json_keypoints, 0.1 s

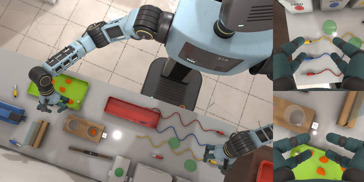R 458 -543 102, 46 17 -87, 34 -94 -1, 25, tips 19 -21 109, 19 20 109, -19 20 109, -19 -20 109. L 439 198 146, 37 -4 -93, -9 -100 0, 53, tips 18 35 131, 19 -34 131, -19 -34 131, -19 35 131. Base. Camera 453 -163 1136, -19 -5 -98, -32 95 1
{"right": {"points": [403.4, -563.1, 207.0, 450.8, -521.6, 102.4, 466.0, -563.6, 102.1], "thumb": [18.6, -20.6, 109.2], "index": [18.6, 20.3, 109.4], "middle": [-18.6, 20.4, 109.3], "ring": [-18.6, -20.5, 109.4]}, "left": {"points": [394.4, 202.9, 257.5, 435.7, 161.8, 146.4, 442.5, 234.6, 146.1], "thumb": [18.4, 34.8, 130.6], "index": [18.6, -34.5, 131.1], "middle": [-18.6, -34.3, 131.0], "ring": [-18.6, 34.5, 130.9]}, "base": [0.0, 0.0, 0.000]}

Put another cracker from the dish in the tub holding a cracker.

{"right": {"points": [381.1, -625.4, 187.3, 429.2, -584.3, 83.0, 444.5, -625.8, 83.1], "thumb": [18.6, -20.7, 109.1], "index": [18.6, 20.4, 109.3], "middle": [-18.6, 20.5, 109.2], "ring": [-18.6, -21.0, 109.3]}, "left": {"points": [394.3, 203.0, 257.6, 435.6, 161.7, 146.5, 442.4, 234.9, 146.1], "thumb": [18.4, 35.3, 130.7], "index": [18.6, -35.4, 131.1], "middle": [-18.6, -34.1, 131.0], "ring": [-18.6, 35.3, 130.9]}}
